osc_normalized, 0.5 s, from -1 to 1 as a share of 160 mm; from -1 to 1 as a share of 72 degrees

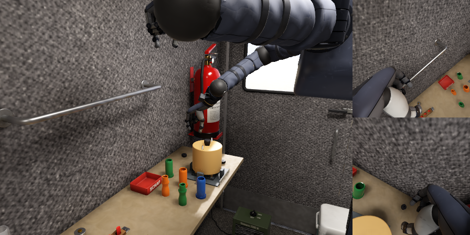R 556 -81 940, 1 0 -100, 100 -1 1, 26, tips 15 19 125, 15 75 126, 6 44 74, -10 40 66, -21 40 59. L 427 281 1314, 0 0 -100, -100 0 0, 29, tips 15 -17 125, 15 -77 126, 6 -44 74, -10 -40 66, -21 -39 60. Base. Camera -20 852 1305, 57 -78 -27, -81 -58 -2

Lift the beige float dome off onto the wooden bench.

[-0.495, 0.249, 0.132, -0.002, 0.001, 0.091, 0.46, 0.000, 0.000, 0.000, 0.000, 0.000, 0.000, 0.000, 0.000, 0.000, 0.000, 0.000, 0.000, 0.000, 0.000, 0.000, 0.000, 0.000, 0.000, 0.000, 0.000, 0.000, 0.39, 0.000, 0.000, 0.000, 0.000, 0.000, 0.000, 0.000, 0.000, 0.000, 0.000, 0.000, 0.000, 0.000, 0.000, 0.000, 0.000, 0.000, 0.000]
